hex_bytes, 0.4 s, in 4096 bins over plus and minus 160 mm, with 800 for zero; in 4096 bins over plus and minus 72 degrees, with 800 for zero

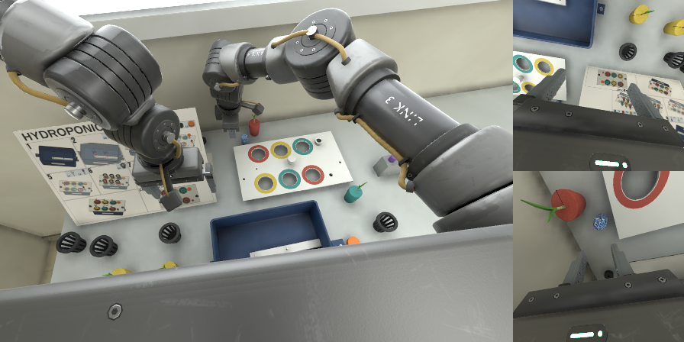R -81 605 505, -4 99 17, 7 17 -98, 44. L -155 450 206, 0 100 0, -99 0 -12, 110. Base. Camera 1533, 0 87 49, 100 0 0

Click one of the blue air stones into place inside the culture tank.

9128308187908724459A7800800800800800800000800800800
